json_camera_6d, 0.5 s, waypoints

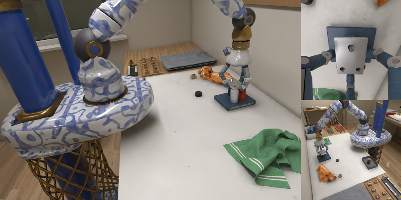R 358 -66 779, 13 87 48, 95 3 -30, 61, tips 0 -41 146, 35 20 147, -31 17 145. Base. Camera 463, -13 -86 -49
{"arm": {"position": [0.358, -0.066, 0.779], "rotation": [0.278, -0.496, 0.823, 0.952, 0.028, -0.304], "gripper": 0.061, "thumb": [0.000, -0.041, 0.146], "index": [0.035, 0.020, 0.147], "middle": [-0.031, 0.017, 0.145]}, "base": [0.000, 0.000, 0.000]}

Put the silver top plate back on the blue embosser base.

{"arm": {"position": [0.354, -0.087, 0.767], "rotation": [0.276, -0.495, 0.824, 0.953, 0.027, -0.302], "gripper": 0.062, "thumb": [0.000, -0.040, 0.146], "index": [0.035, 0.019, 0.146], "middle": [-0.031, 0.017, 0.145]}, "base": [0.000, -0.001, 0.000]}
